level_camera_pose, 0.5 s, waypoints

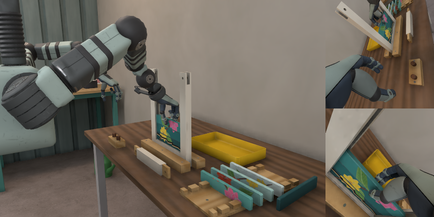R 18 279 1059, 1 100 0, 87 -1 49, 14, tips 13 26 105, 20 53 105, 5 52 105, -9 34 55. L -242 224 1268, -1 100 0, -96 -1 26, 52, tips 13 -7 104, 19 -72 105, 6 -71 105, -8 -34 55. Base. Camera 422, -1 21 98, 100 3 0
R504570515501600500587499549014t500500500i500500500m500500500r500500500 L440556567499600500404499526052t500500500i500500500m500500500r500500500 B500500500

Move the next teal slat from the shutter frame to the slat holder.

R505571514501600500587499549000t501510498i499494499m499493499r500501499 Lm500500499 B500499500
